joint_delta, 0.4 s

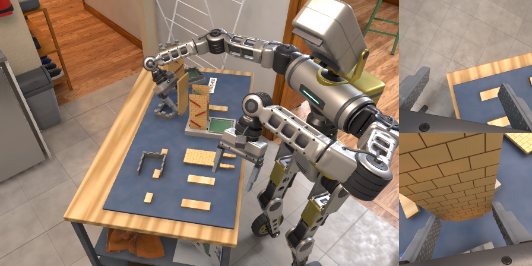R joints 87 63 -102 56 -53 106 -128, 402 -422 105, -38 54 -75, 85 53 -4, 71. L joints 111 32 -89 101 -97 101 94, 490 148 294, 40 22 -89, 47 -88 0, 95. Torso joints 480. Base. Camera 815 623 1001, -31 -65 -69, -90 44 0

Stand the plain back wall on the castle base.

R508444463507493533391490 L500500500500500500500500 B500500500
